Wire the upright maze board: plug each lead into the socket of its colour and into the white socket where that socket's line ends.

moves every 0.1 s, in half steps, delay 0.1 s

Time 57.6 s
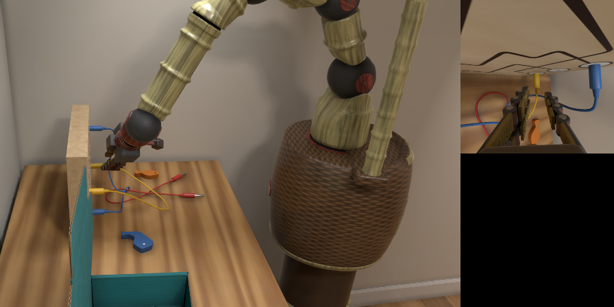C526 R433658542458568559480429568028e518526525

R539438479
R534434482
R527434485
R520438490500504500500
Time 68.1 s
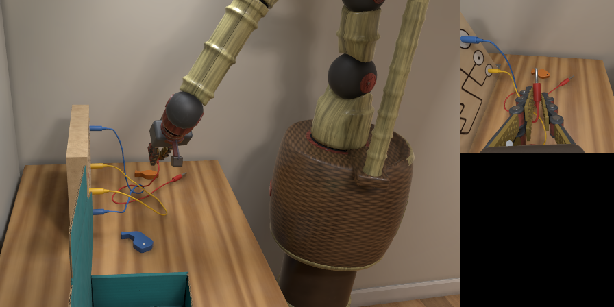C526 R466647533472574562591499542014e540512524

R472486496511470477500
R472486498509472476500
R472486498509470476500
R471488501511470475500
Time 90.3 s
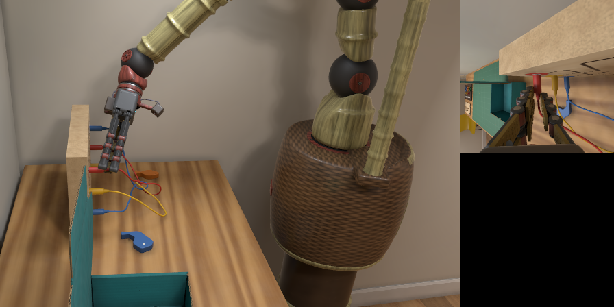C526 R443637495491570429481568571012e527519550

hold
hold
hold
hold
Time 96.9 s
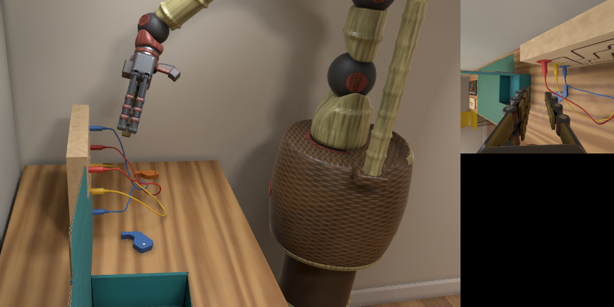C526 R453616509491571430481568571028e544504556

R541462512
R526476508
hold
hold
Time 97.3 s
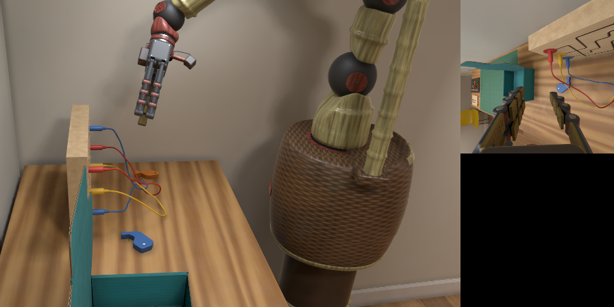C526 R461609511491571430481568571050e553499557

hold
hold
hold
hold
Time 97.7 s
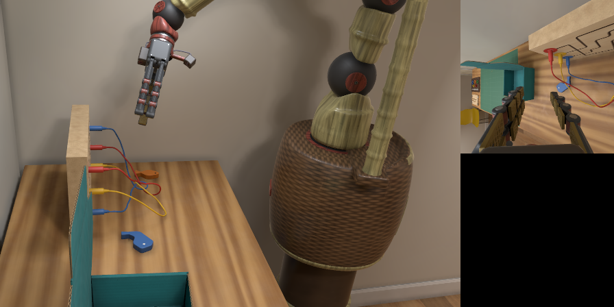C526 R461608511492571430481568571050e553499557

R504496502
R504496502
hold
hold
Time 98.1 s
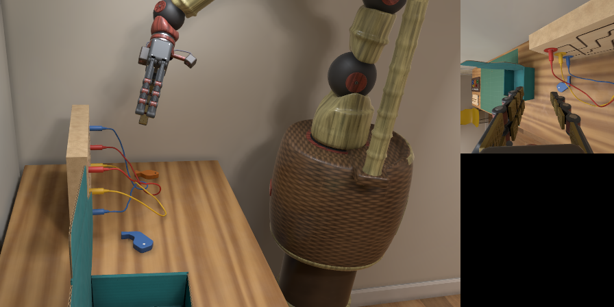C526 R461608511492571430481568571050e553499557

hold
hold
hold
hold
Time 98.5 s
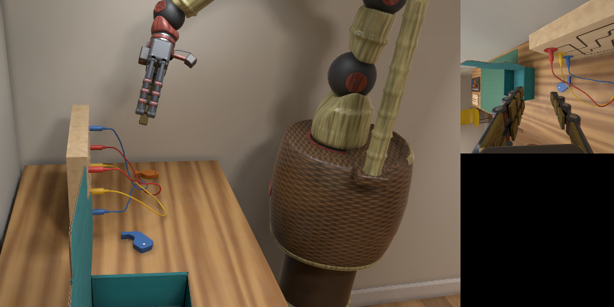C526 R461608511492571430481568571050e553499557

done
